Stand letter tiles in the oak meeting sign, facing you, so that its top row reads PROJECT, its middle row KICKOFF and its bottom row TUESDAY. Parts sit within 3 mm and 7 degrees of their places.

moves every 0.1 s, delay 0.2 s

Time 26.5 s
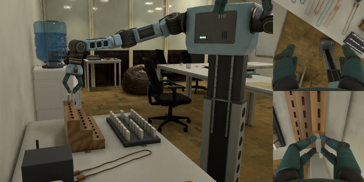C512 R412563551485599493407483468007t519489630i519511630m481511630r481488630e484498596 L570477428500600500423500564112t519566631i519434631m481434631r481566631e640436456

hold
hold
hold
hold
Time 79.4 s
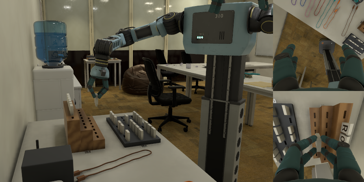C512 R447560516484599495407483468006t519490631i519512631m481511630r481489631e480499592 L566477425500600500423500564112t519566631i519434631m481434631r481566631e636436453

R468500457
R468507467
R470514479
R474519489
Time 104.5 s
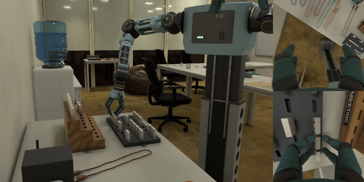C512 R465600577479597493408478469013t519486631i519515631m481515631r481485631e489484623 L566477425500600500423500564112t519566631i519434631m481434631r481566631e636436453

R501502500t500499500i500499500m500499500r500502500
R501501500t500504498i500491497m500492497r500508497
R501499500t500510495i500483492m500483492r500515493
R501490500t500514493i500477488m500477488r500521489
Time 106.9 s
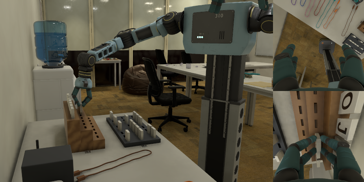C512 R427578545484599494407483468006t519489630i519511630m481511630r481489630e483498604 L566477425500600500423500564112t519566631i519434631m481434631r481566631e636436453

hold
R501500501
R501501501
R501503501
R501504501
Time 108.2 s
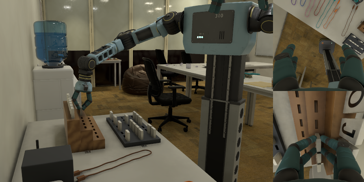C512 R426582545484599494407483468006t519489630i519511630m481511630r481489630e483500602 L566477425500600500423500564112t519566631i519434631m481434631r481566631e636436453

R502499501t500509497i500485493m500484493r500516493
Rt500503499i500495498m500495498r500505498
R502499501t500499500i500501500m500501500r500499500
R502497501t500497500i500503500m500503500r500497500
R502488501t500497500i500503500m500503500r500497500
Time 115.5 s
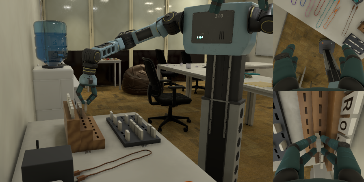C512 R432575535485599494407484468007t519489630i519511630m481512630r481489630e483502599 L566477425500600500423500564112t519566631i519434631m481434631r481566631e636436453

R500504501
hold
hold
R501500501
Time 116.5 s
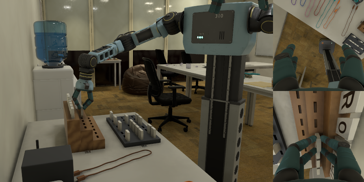C512 R430578534484599495407483468007t519489630i519511630m481512630r481489630e483503597 L566477425500600500423500564112t519566631i519434631m481434631r481566631e636436453

R501506500
R501507500
R501508501
R501506501
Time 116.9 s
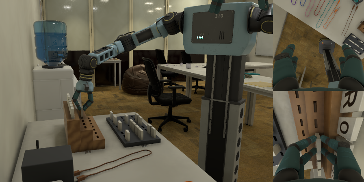C512 R430580534484599495406483469007t519489630i519511630m481512630r481489630e483504597 L566477425500600500423500564112t519566631i519434631m481434631r481566631e636436453

hold
R502501500
hold
hold
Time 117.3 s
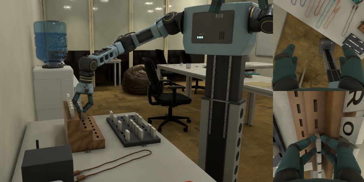C512 R430582535484599495406483469007t519489630i519511630m481512630r481489630e483505596 L566477425500600500423500564112t519566631i519434631m481434631r481566631e636436453

hold
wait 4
R502499501t500506498i500490496m500490496r500511495
Rt500501500i500501500m500501500r500501500
R503499501t500498500i500502500m500502500r500498500
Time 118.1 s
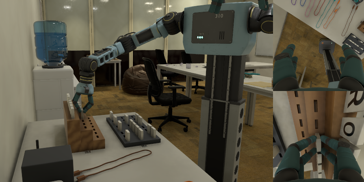C512 R430583535484599495406483469007t519488630i519512630m481512630r481489630e483505596 L566477425500600500423500564112t519566631i519434631m481434631r481566631e636436453

R503496501t500497500i500503500m500503500r500497500
R503488501
R503480501
R508476501t500498500i500502500m500501500r500497500
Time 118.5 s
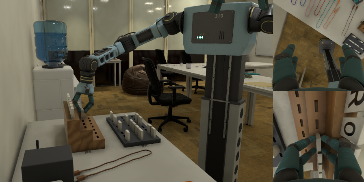C512 R431582535484599495406483469013t519486630i519515630m481515630r481486631e483505597 L566477425500600500423500564112t519566631i519434631m481434631r481566631e636436453

R515477500m500502500r500497500
R527482500t500498501i500502501m500502501
R538488500500500501500t500498501r500498500
R550496500
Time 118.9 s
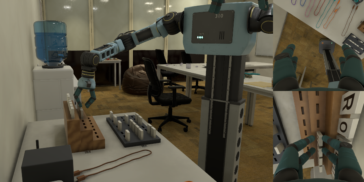C512 R435575535484599495406483469017t519484630i519516630m481517630r481483631e483501601 L566477425500600500423500564112t519566631i519434631m481434631r481566631e636436453

R559502499i500501500
R567507499500499500500
R571511499499499501500
R573515499
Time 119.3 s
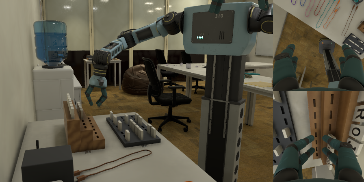C512 R454575534482598495407481469019t519482631i519518631m481518631r481482631e484499607 L566477425500600500423500564112t519566631i519434631m481434631r481566631e636436453

R575518499
R574519498
R574520499500500501500
R573521498
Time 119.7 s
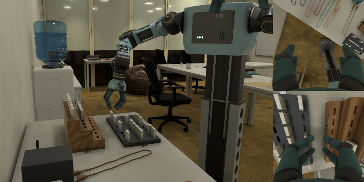C512 R475580534481598494407480469020t519482631i519518631m481518631r481482631e486501610 L566477425500600500423500564112t519566631i519434631m481434631r481566631e636436453

R571521499499499501500e510528489
R567522499499499501500e511529487
R562522499
R554521499
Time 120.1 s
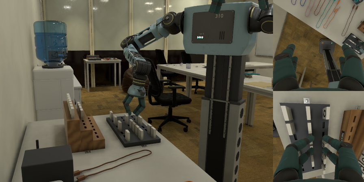C512 R497587533479598493408478468020t519482631i519518631m481518631r481482631e489510607 L566477425500600500423500564112t519566631i519434631m481434631r481566631e636436453

R544519499
R529516500
R515513501
R506508501
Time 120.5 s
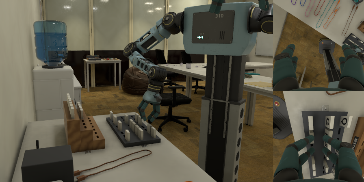C512 R513594533479597493408478468020t519482631i519518631m481518631r481482631e493518603 L566477425500600500423500564112t519566631i519434631m481434631r481566631e636436453

R502504501
hold
hold
hold
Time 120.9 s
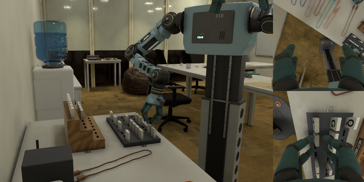C512 R514595533479598493408478468020t519482631i519518631m481518631r481482631e494520603 L566477425500600500423500564112t519566631i519434631m481434631r481566631e636436453

hold
hold
R500500501
R499500501
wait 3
R501505501
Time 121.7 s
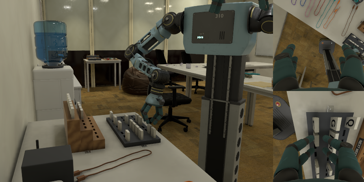C512 R513596533479598493408478468020t519482631i519518631m481518631r481482631e494520603 L566477425500600500423500564112t519566631i519434631m481434631r481566631e636436453

R501511501
R501514501
R501514500t500505500i500496500m500495500r500504500
R501511500
R501508500t500505500i500496500m500495500r500504500
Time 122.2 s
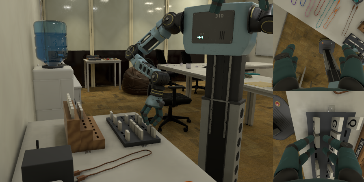C512 R513599533479598493408478468018t519483631i519517631m481517631r481483631e495521602 L566477425500600500423500564112t519566631i519434631m481434631r481566631e636436453

Rt500505500i500496500m500495500r500504500
R501502501t500505500i500496500m500494500r500504500
Rt500502499i500497499m500496498r500503499
R500498501t500507496i500488495m500487494r500511495
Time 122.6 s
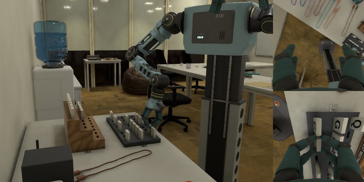C512 R514601533479598493408478468009t519489632i519514631m481513632r481487631e496522602 L566477425500600500423500564112t519566631i519434631m481434631r481566631e636436453

R500490501t500512494i500479490m500479489r500519491
R499480500t500514493i500478489m500478488r500521489
R496469500
R489462499r500520490
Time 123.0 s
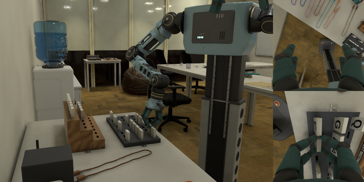C512 R514600533479598493408478468007t519489631i519513631m481511631r481488630e495521603 L566477425500600500423500564112t519566631i519434631m481434631r481566631e636436453

R478458498m500479489
R465457495
R452459493
R443463491500500499500
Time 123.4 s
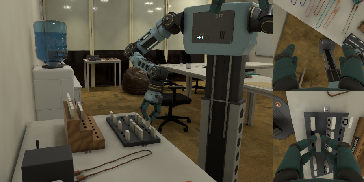C512 R508586532479598493408478468006t519490630i519512630m481511631r481488630e491515605 L566477425500600500423500564112t519566631i519434631m481434631r481566631e636436453

R436469490e485471502
R431475489501500499500
R429480489501500499500
R428485489
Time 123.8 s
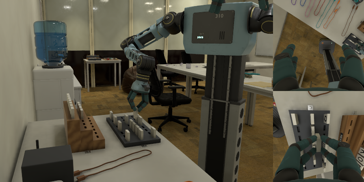C512 R491577529480598493408479468006t519490630i519512630m481511631r481488630e486506606 L566477425500600500423500564112t519566631i519434631m481434631r481566631e636436453

R427489489500500499500
R427492490
R428496491500500499500
R431499493
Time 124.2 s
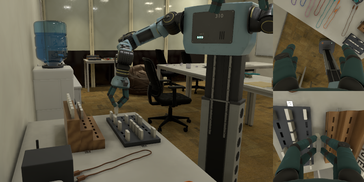C512 R464572525482598494407481468006t519490630i519512630m481511631r481488630e484503603 L566477425500600500423500564112t519566631i519434631m481434631r481566631e636436453

R436503495
R444507498500500500500
R456511501
R468514504
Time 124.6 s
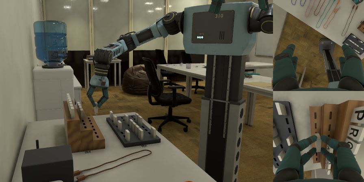C512 R445572523484599494407483468006t519490630i519512630m481511631r481488630e483505595 L566477425500600500423500564112t519566631i519434631m481434631r481566631e636436453

R481514504
R492512503
R498508501
hold
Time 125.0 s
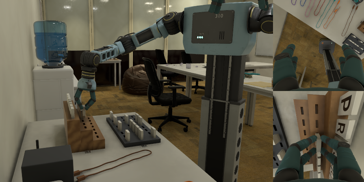C512 R434577524484599494407483468006t519490630i519512630m481511631r481488630e483507590 L566477425500600500423500564112t519566631i519434631m481434631r481566631e636436453

hold
hold
hold
hold
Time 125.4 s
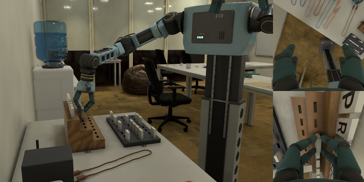C512 R434578523483598494407483468006t519490630i519512630m481511631r481488630e483507590 L566477425500600500423500564112t519566631i519434631m481434631r481566631e636436453

hold
hold
R502499501
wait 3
R501500500500498499500
R501501500500496499500
R501502500
